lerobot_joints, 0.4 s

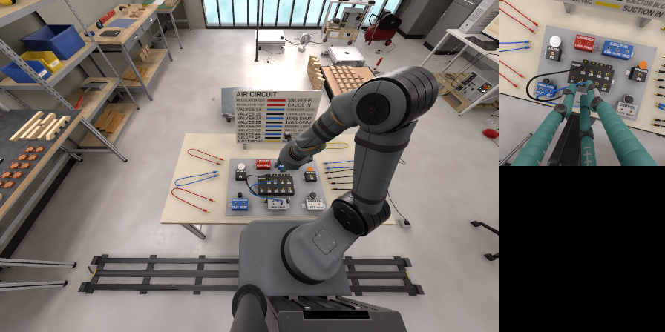R joints 54 -83 17 145 -103 2 -104, 436 20 303, 29 13 -95, 79 -59 16, 24. Torso joints 982. Base. Head 0 57. Camera 10 168 971, 54 0 -84, 0 -100 0
{"j1.pos": 54.1, "j2.pos": -83.0, "j3.pos": 17.0, "j4.pos": 144.5, "j5.pos": -103.3, "j6.pos": 1.7, "j7.pos": -103.6, "grip.pos": 19, "t1.pos": 982.3, "forward.pos": 0.0, "left.pos": 0.0, "turn_left.pos": 0.0, "pan.pos": -0.1, "tilt.pos": 57.2}

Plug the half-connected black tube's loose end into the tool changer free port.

{"j1.pos": 60.1, "j2.pos": -109.1, "j3.pos": 22.1, "j4.pos": 140.2, "j5.pos": -102.3, "j6.pos": 16.5, "j7.pos": -108.8, "grip.pos": 19, "t1.pos": 982.0, "forward.pos": 0.0, "left.pos": 0.2, "turn_left.pos": 0.0, "pan.pos": -0.1, "tilt.pos": 57.2}
